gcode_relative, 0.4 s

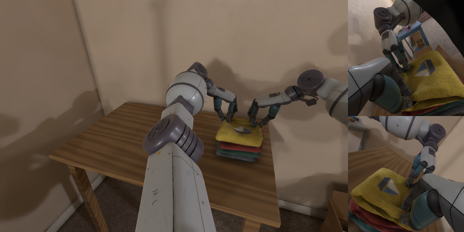R 960 -9 116, 6 20 -98, 27 94 20, 1, tips 21 46 153, 30 68 155, 5 67 155. L 987 125 125, -1 -14 -99, 0 99 -14, 0, tips 20 -45 154, 30 -64 155, 6 -64 155. Base. Camera 220 237 551, 87 15 -48, 15 -99 -5

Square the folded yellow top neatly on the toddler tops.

T1 G91 G1 X-2.4 Y-10.0 Z-2.1 A-0.8 B0.2 C-0.1 S32.3
T1 M100 (thumb) -0.5 -16.6 1.3
T1 M100 (index) 0.1 15.5 0.1
T1 M100 (middle) 0.4 14.2 0.4
T2 G91 G1 X-0.3 Y8.6 Z-1.9 A0.7 B-0.1 C0.0 S32.2
T2 M100 (thumb) -1.0 17.3 1.2
T2 M100 (index) 0.2 -17.7 -0.4
T2 M100 (middle) -0.3 -12.2 -0.5
